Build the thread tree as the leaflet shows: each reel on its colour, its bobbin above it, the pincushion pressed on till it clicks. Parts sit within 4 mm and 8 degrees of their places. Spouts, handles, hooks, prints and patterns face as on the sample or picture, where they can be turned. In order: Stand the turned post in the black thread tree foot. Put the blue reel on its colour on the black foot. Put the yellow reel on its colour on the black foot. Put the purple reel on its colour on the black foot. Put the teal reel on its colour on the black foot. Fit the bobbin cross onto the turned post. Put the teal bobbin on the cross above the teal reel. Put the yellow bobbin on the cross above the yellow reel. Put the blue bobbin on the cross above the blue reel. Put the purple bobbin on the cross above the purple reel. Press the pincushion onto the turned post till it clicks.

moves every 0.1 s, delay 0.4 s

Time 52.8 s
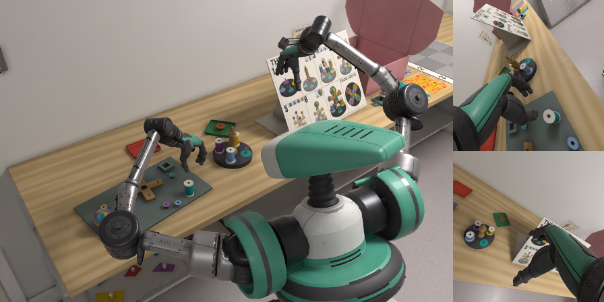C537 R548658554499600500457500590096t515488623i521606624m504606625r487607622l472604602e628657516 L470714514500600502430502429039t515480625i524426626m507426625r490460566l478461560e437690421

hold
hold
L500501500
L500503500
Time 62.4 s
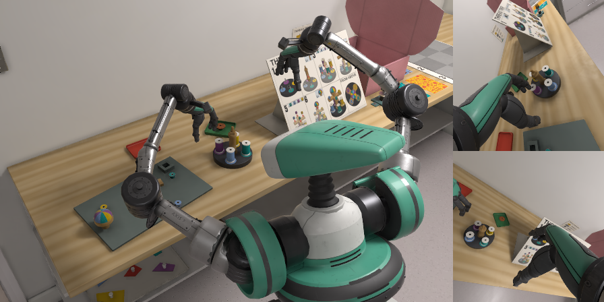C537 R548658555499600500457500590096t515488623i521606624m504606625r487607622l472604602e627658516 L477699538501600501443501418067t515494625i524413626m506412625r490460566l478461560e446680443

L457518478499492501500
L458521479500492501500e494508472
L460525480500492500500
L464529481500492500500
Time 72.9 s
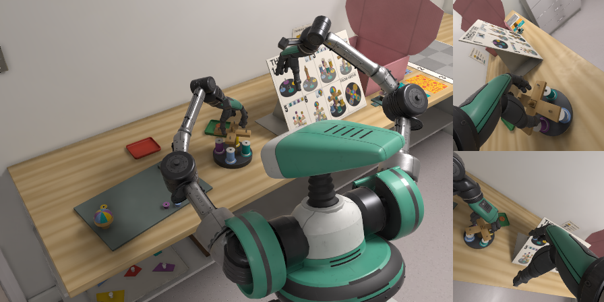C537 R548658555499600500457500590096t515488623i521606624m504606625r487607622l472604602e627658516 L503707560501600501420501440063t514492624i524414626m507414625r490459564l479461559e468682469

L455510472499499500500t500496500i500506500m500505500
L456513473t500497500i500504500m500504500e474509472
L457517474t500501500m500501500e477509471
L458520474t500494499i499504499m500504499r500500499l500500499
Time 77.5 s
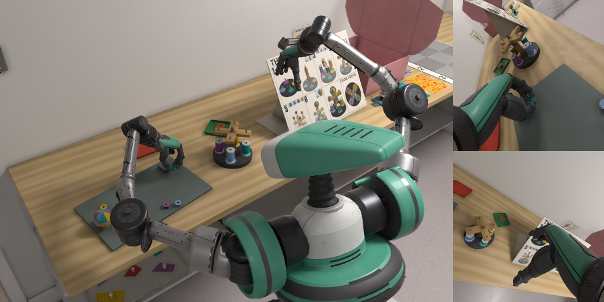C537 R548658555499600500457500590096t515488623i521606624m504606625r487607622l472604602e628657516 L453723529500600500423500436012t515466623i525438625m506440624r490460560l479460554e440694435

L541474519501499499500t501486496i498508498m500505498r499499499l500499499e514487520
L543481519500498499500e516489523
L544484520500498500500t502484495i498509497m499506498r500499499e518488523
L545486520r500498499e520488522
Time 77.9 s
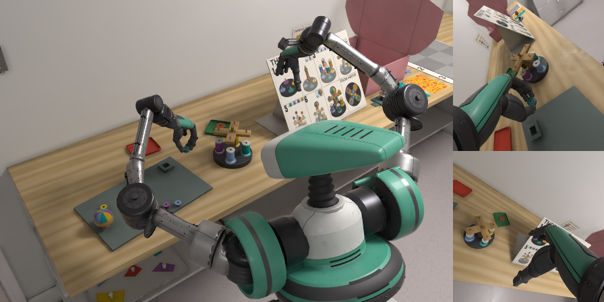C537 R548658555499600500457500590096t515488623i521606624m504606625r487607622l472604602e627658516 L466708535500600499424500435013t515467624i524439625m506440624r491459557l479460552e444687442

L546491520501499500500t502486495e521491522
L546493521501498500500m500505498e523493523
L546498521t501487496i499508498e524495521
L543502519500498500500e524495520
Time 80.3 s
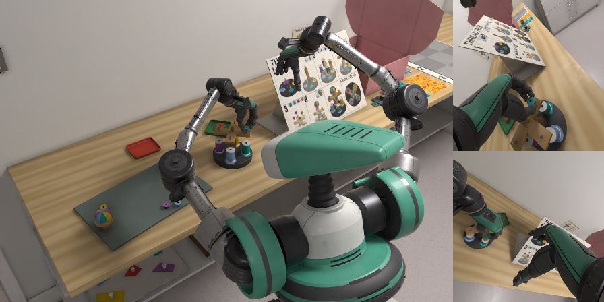C537 R548658555499600500457500590096t515488623i521606624m504606625r487607622l472604602e628657516 L515706558502600500429502430013t515467624i524439625m506441624r490457556l478459551e467680467

hold
hold
Lt501492498i499505499m500503499
Lt499500500i500501500m500501500
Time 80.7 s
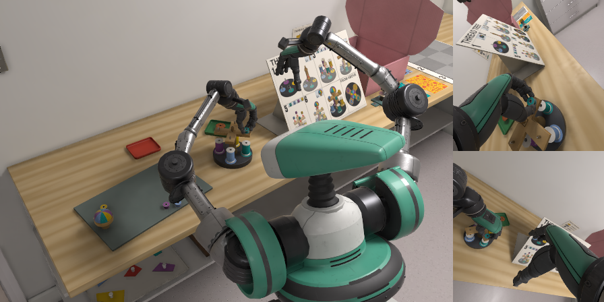C537 R548658555499600500457500590096t515488623i521606624m504606625r487607622l472604602e628657516 L515707557502600500429502430013t515467624i524439625m506441624r490457556l478459551e466681467

Lt500501500i500499500m500499500
Lt500501500i500498500m500498500
Lt500501500i500497500m500497500
Lt500502500i500497500m500497500
hold
Lm500497500r500501502l501502502
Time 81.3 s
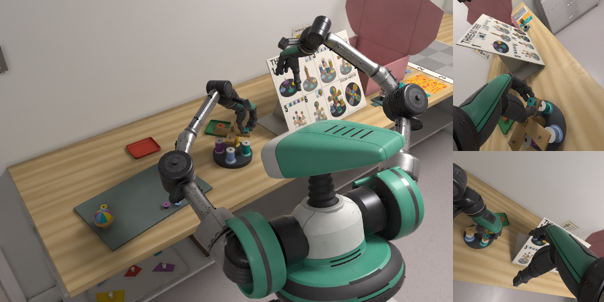C537 R548658555499600500457500590096t515488623i521606624m504606625r487607622l472604602e628657516 L515707558502600500429502430016t515470624i524437625m506439625r490457556l478459551e466681467

Lt500501500r500502506l500502505
Lt500501500r500501504l500501504
L500496499m500499501r500503504l500500503
L499490499i500499500r500502504
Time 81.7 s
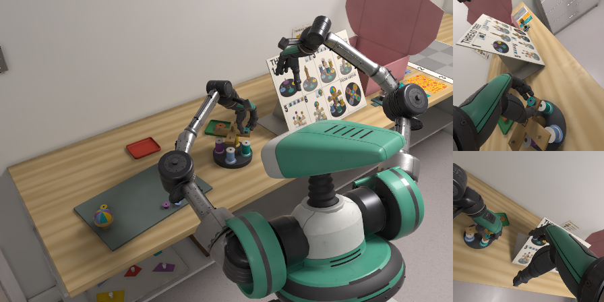C537 R548658555499600500457500590096t515488623i521606624m504606625r487607622l472604602e628657516 L515707558502600500429502430021t515471624i524434625m506436625r490457556l478459551e466681467

L492485495t500501500l500500502
L481485488
L468489480r500499501l500500502e478498482
L459493475r500499501e472499474
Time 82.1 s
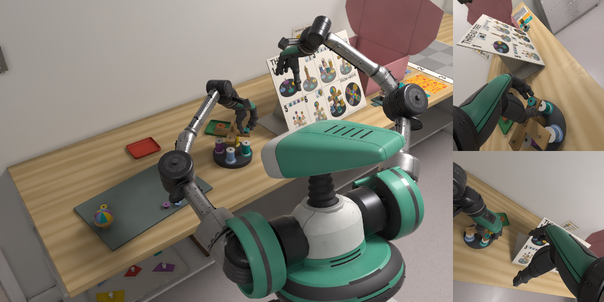C537 R548658555499600500457500590096t515488623i521606624m504606625r487607622l472604602e628658516 L515706557502600500429502430023t515472624i524434625m506434625r490460562l478460556e466681467

L454497473t500503501i500498500m500497500r500499501l501500502e471503471
L453499472r500500501e473504471
L453502471
L453503472499501501500
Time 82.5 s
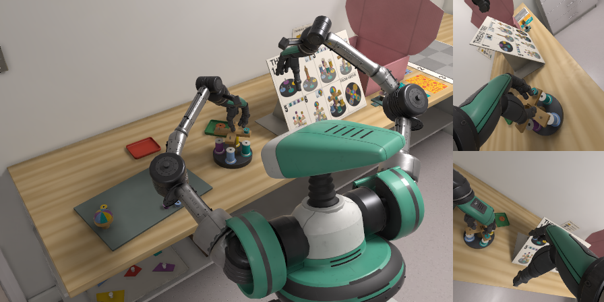C537 R548658555499600500457500590096t515488623i521606624m504606625r487607622l472604602e628658516 L505701551502600501429502430024t515473624i524433625m506434626r490460565l478460558e461679463

L453504472
L453505472e483508469
L453505472e486506471
L454506472e488506472
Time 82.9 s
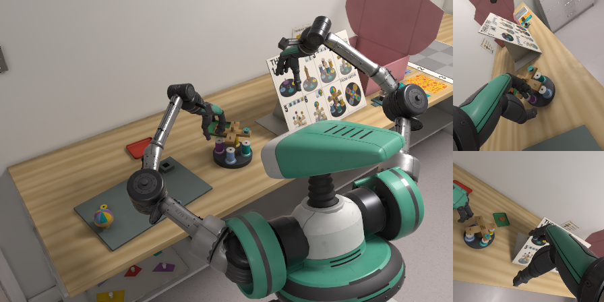C537 R548658555499600500457500590096t515488623i521606624m504606625r487607622l472604602e627658516 L485701539502600501429502430030t514476625i524431625m506431626r490460566l479460559e449681449

L454507472e490506473
L453509472e491507475
L453508473
L454510473
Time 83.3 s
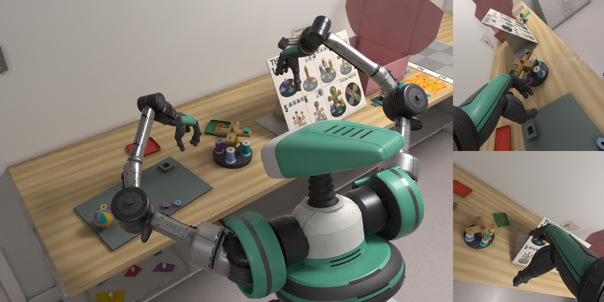C537 R548658555499600500457500590096t515488623i521606624m504606625r487607622l472604602e628658516 L464703527502600500428501430030t514476625i524431625m506431626r490460566l479460559e442685436

L454509473500500501500
L455511472
L455513473
L455515474e499501487
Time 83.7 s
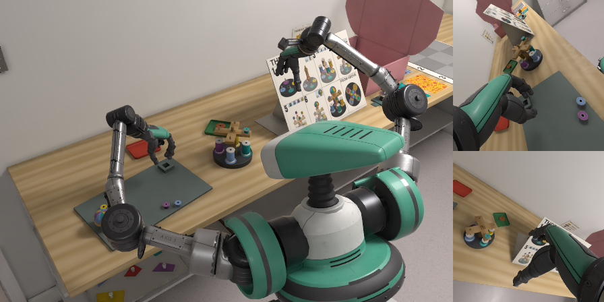C537 R548658555499600500457500590096t515488623i521606624m504606625r487607622l472604602e627658516 L444707515502600500428501430030t514476625i524431625m506431626r490460566l479460559e438688425

L455516474
L456518473
L460522476
L466525480
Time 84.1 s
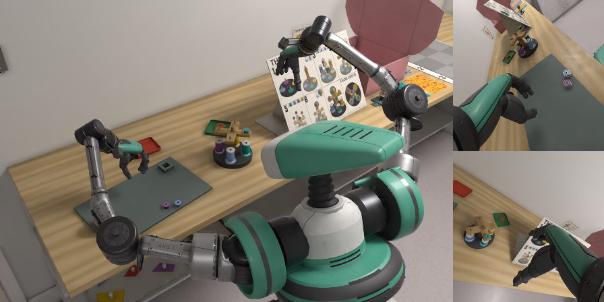C537 R548658554499600500457500590096t515488623i521606624m504606625r487607622l472604602e627658516 L425713503501600500428501430030t514476625i524431625m506431626r490460566l479460559e436691418

L476524486
L486519491
L494511496500500501500
hold
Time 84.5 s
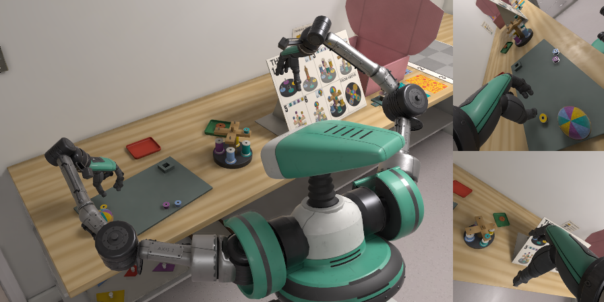C537 R548658554499600500457500590096t515488623i521606624m504606625r487607622l472604602e627658516 L406721492501600500428501430030t514476625i524431625m506431626r490460566l479460559e436692415

L500500500
hold
hold
L501501500
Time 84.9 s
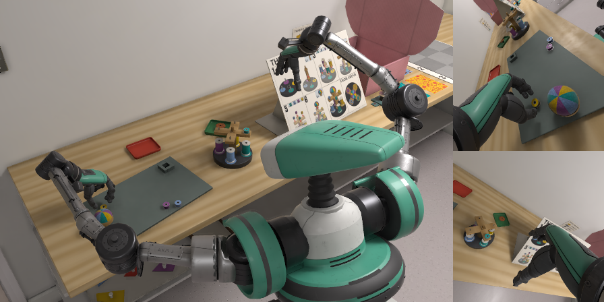C537 R548658555499600500457500590096t515488623i521606624m504606625r487607622l472604602e627658516 L401729489500600500428500430030t514476625i524431625m506431626r490460566l479460559e436695415

L501502500
L501504500
L501504500
L500504499
L500504499
L500504500
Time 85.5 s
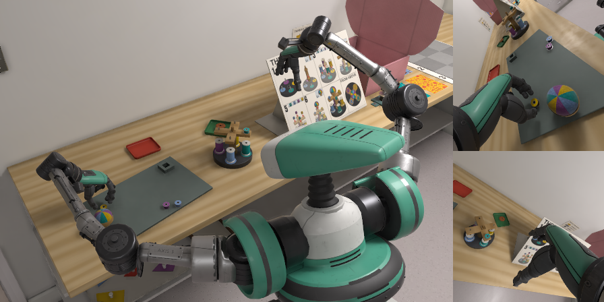C537 R548658555499600500457500590096t515488623i521606624m504606625r487607622l472604602e627658516 L401729489500600500428500430030t514476625i524431625m506431626r490460566l479460559e436695414

L500504500
L500504500
L500504499
L500503499
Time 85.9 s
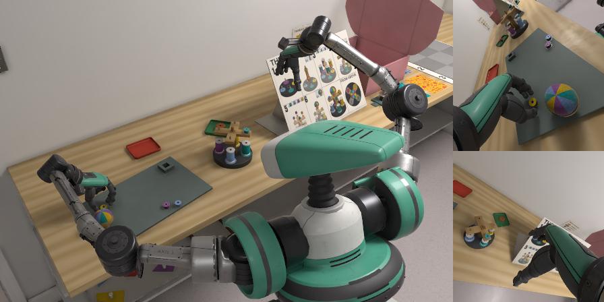C537 R548658555499600500457500590096t515488623i521606624m504606625r487607622l472604602e627658516 L401731489500600500428500430030t514476625i524431625m506431626r490460566l479460559e436696414

hold
hold
hold
Lt501492500i500505500m500506500
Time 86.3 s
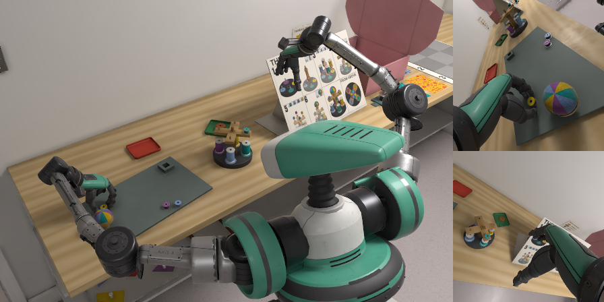C537 R548658555499600500457500590096t515488623i521606624m504606625r487607622l472604602e627658516 L401733489500600500428500430030t514476625i524431625m506431626r490460566l479460559e436696414

hold
Lt500493500i500506500m500506500
Lt500497499i500501500m500501499
Lt500492497i499504499m500504498r500500499l500500499
Lt501485495i499507498m500506497r500500497l500500497
L501496501t502484495i499509497m500507497
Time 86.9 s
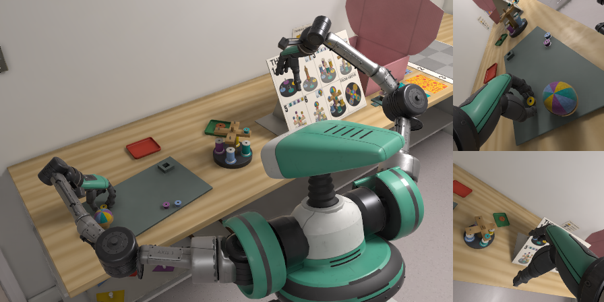C537 R548658555499600500457500590096t515488623i521606624m504606625r487607622l472604602e627658516 L401733489500600500428500430021t515470625i524435626m506435626r490460566l479460559e436696413

L502488501t502484494i498511496m500508497r500500497l501500497
L506477504t502488496i498509497m500506498r500500497
L513467509500499500500i498508498r500500497l501499498e501489503
L521463516r500500497l500500498e501487506
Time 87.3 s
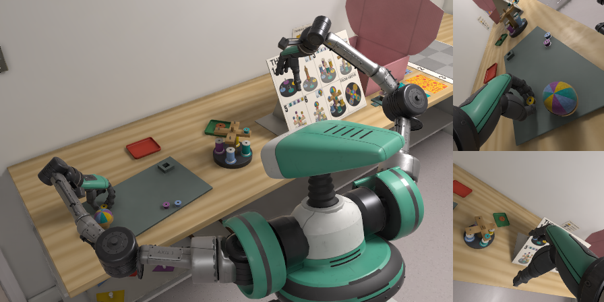C537 R548658555499600500457500590096t515488623i521606624m504606625r487607622l472604602e627658516 L401734489500600500428500430014t515466624i524436626m506438624r490460565l479460558e436696413

L529465523500498500500r500500497l500500498e502488506
L536470527
L539474530500498500500t501489497i499507498m500504499r500499498l500499498
L540478531500498500500
